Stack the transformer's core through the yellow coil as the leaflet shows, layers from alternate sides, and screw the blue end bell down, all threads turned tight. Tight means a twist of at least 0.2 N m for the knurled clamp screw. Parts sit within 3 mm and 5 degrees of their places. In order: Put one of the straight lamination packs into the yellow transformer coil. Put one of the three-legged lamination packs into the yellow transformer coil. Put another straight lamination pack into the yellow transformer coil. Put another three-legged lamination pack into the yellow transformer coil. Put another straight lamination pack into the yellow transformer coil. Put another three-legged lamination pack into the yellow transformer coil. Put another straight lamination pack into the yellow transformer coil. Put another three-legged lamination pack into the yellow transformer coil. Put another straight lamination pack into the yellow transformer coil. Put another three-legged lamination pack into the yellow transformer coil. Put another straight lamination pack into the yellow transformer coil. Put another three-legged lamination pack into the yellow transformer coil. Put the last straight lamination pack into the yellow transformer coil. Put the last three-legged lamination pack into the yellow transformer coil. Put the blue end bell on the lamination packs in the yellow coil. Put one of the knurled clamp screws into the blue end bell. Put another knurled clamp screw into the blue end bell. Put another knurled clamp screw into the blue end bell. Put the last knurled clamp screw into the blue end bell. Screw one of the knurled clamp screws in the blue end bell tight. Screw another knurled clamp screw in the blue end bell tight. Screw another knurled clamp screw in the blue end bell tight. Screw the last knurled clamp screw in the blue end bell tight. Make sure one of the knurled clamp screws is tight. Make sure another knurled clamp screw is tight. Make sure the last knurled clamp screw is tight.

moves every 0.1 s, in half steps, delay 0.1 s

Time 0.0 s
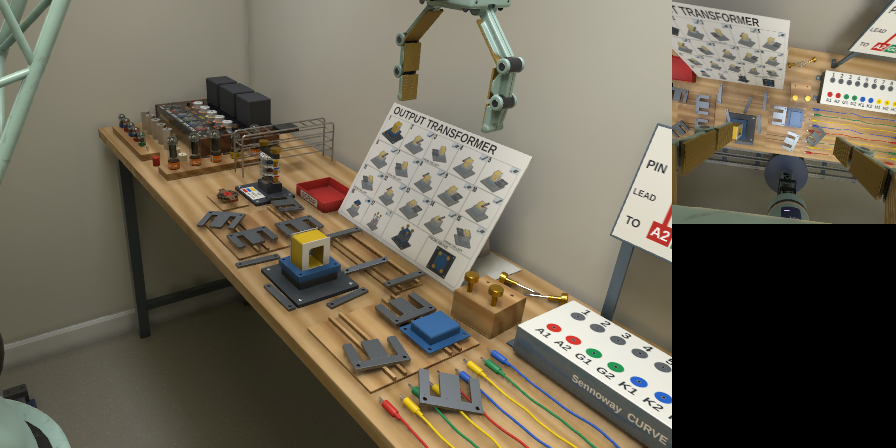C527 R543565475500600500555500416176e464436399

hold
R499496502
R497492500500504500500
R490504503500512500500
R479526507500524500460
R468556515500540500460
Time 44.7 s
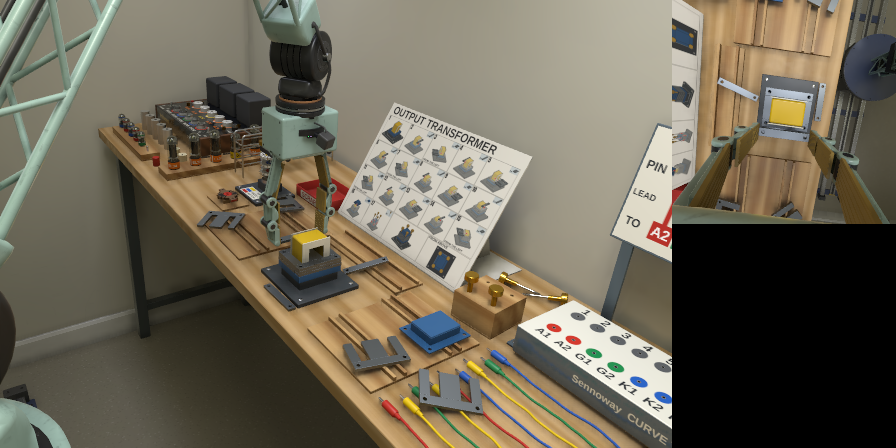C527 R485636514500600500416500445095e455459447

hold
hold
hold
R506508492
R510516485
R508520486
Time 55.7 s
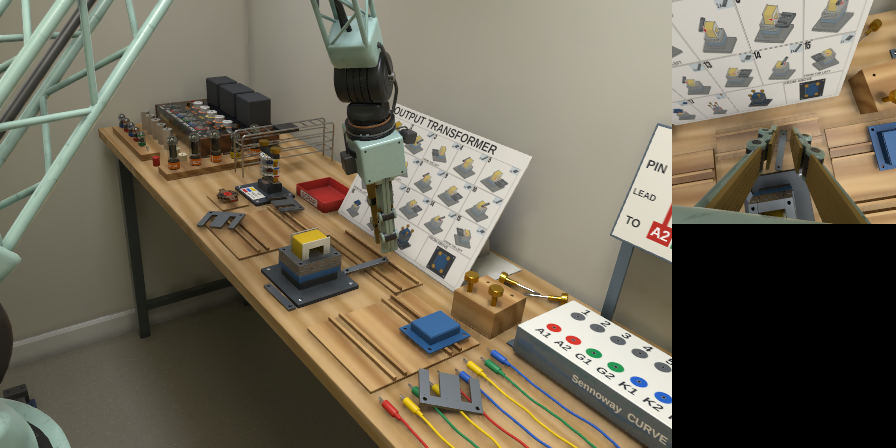C527 R529641516520597514526508404026e473466444

hold
R500500500
R502504501
R503512502
R506524502499502502500
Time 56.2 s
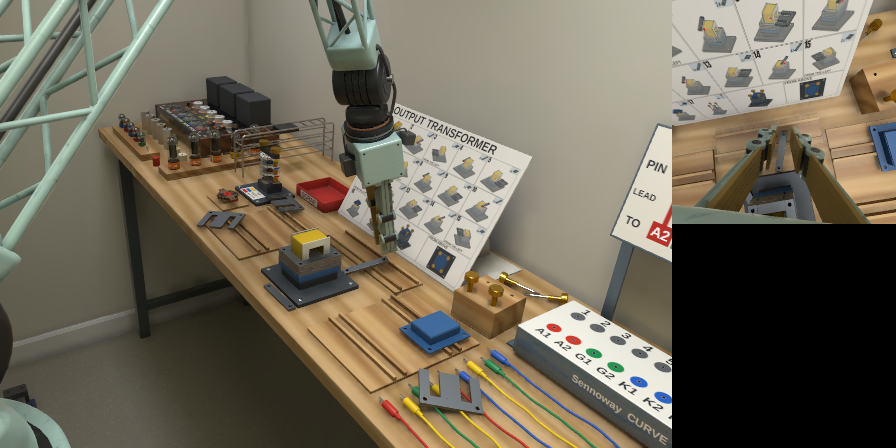C527 R529642516521597514526509404026e473466445

R508534503
R506534505
R505524504
R503512502
R502506501
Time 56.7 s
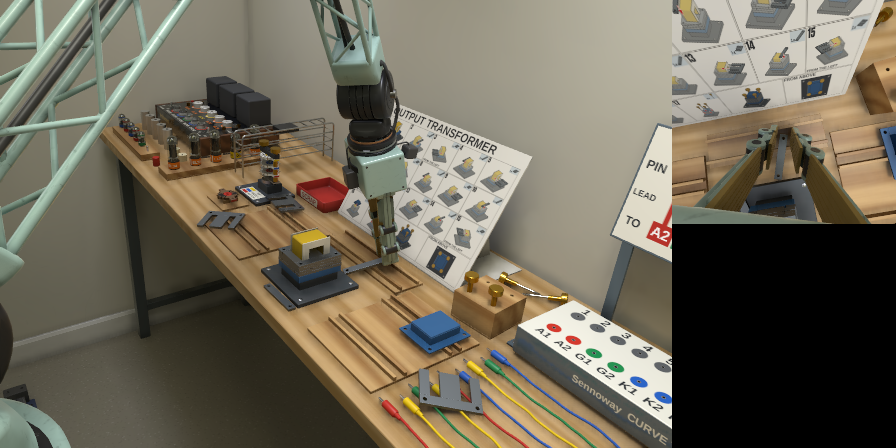C527 R531649517520597513525508403026e476471448

R502504501
R500500500500500500484
hold
hold
R500500500
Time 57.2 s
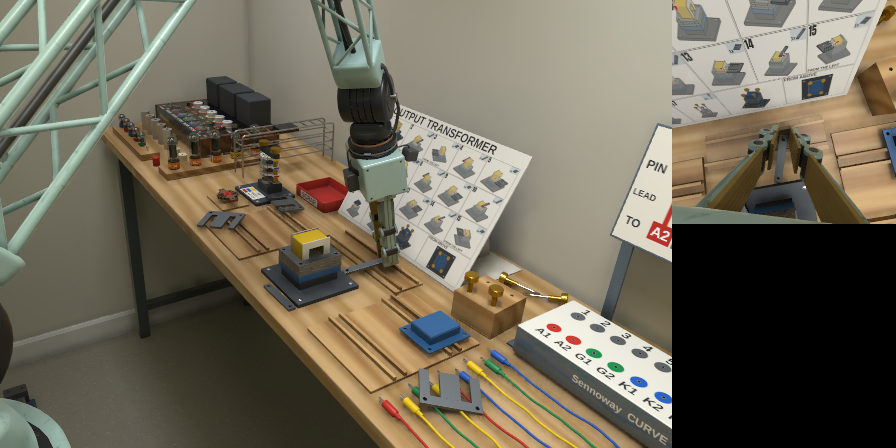C527 R531650517520597513525508404016e476472449

R500500500
R498488499500500500494
R498474499
R495452496
R492434494499498502500
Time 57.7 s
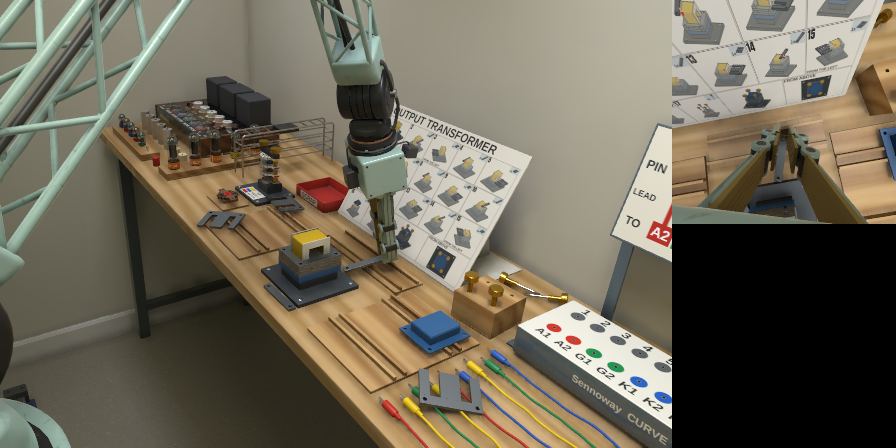C527 R531647517520597513525508404015e475470447

R484410488496494502500
R476398479493490505500
R463402466489484511500
R451416456486478514500
R443450453484474518500
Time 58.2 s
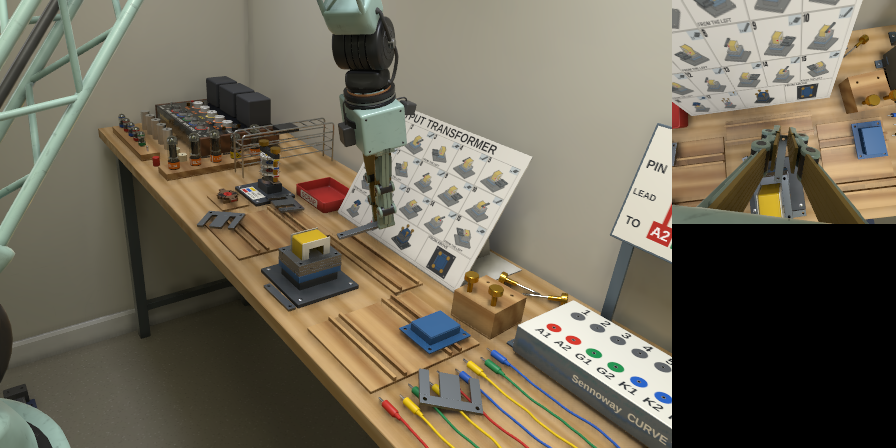C527 R526625512517598512532506405015e467456435

R441482451484474518500
R448524459484476518500
R453550469488480516500
R467568487491486511500
R477568500
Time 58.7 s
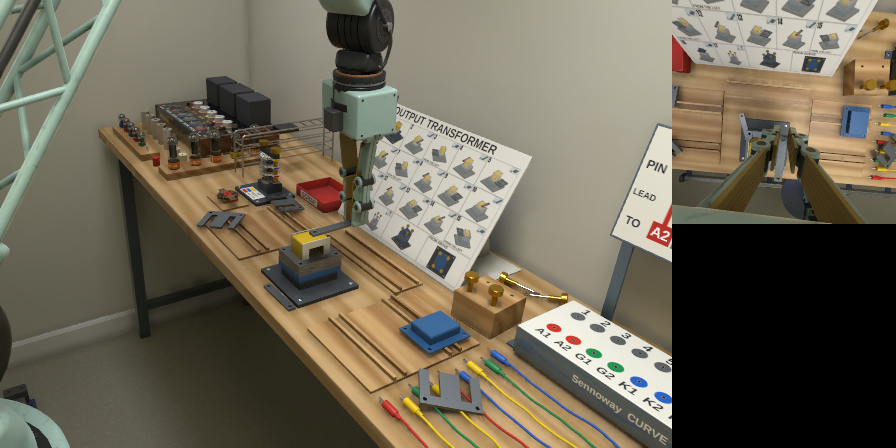C527 R512623501503600502552500414015e465452432

R486554504498498503500
R493534505
R498514503
hold
hold
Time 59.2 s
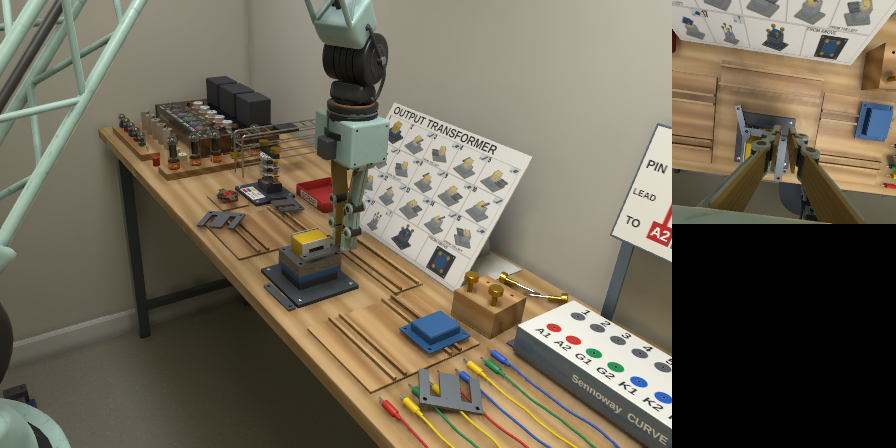C527 R508635502500600499554499416015e468459439

hold
R495508506
R490516513500502500500
R489518514
R493514509
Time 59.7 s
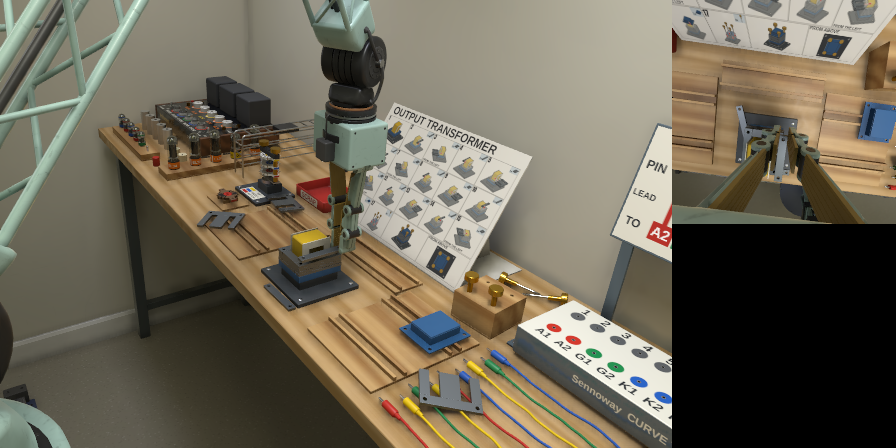C527 R507636503500600500554500416015e468460440

R496508505503500500500
hold
hold
hold
R500500500500500500511
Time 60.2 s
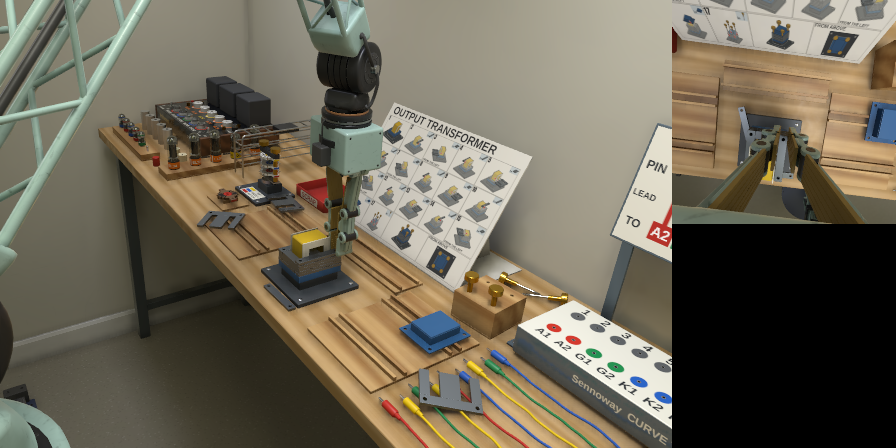C527 R506638505500600501554500416015e468461442

hold
hold
hold
R500498500
R500488500
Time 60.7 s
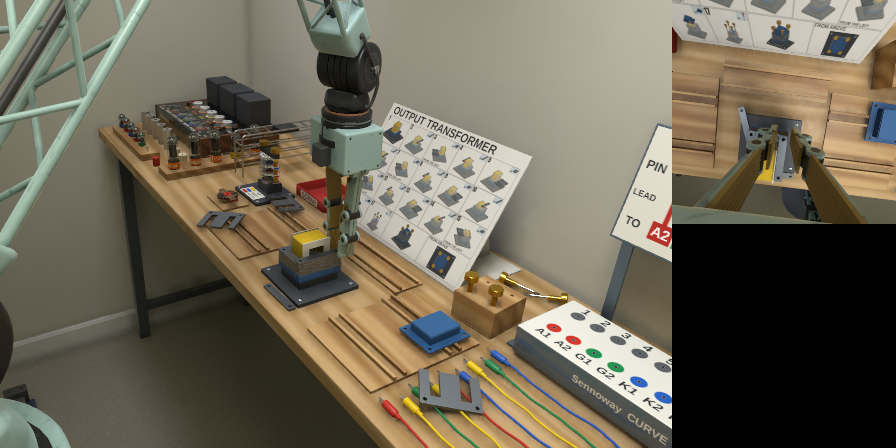C527 R506638505500600501554500416026e468461442

R500472500
R500450500
R496434502
R487430510500496500500
R473438522498492499540
